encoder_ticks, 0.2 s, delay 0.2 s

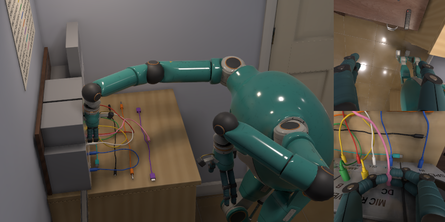R joints 111 42 -67 48 78 -98 -56, 682 -216 133, 7 -15 -99, 10 99 -14, 3, tips 0 -11 130, 12 9 131, -12 9 131. L joints 111 101 -55 123 -60 105 -35, 365 311 262, 0 0 -100, 0 -100 0, 126, tips 0 75 145, 12 -74 147, -12 -74 147. Torso joints 402. Base. Camera 847 1272 1305, -25 -77 -58, -95 31 -1
3312,2526,1291,2596,2931,930,1415,3,0,-11,130,12,9,131,-12,9,131,3314,3195,1425,3443,1360,3243,1645,126,0,75,145,12,-74,147,-12,-74,147,402,0,0,2048

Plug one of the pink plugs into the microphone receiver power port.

3318,2566,1297,2673,2950,914,1430,19,0,-18,129,12,17,130,-12,17,130,3315,3196,1425,3444,1361,3243,1646,126,0,75,145,12,-74,147,-12,-74,147,402,0,0,2048
